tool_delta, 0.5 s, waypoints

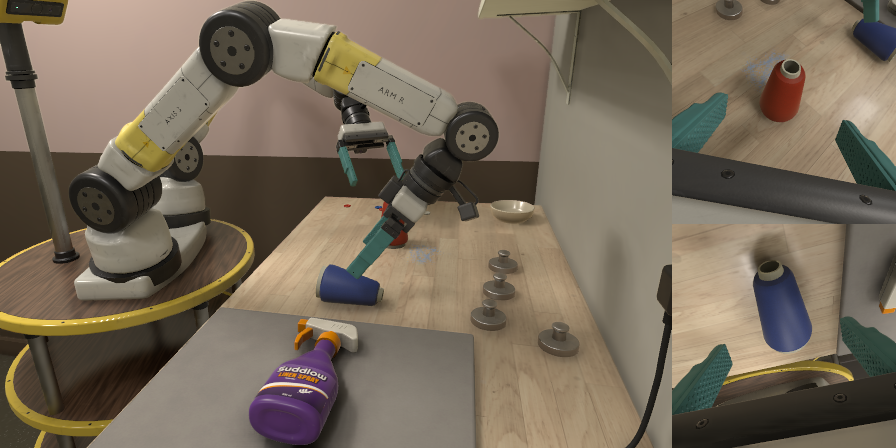R 37 323 737, -59 79 16, -27 0 -96, 110. L 87 279 1083, 24 68 -69, -94 -1 -33, 110. Camera 417, -1 34 94, 100 4 0

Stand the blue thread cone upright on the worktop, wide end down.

R503499501500499500500 L498499473500493500500
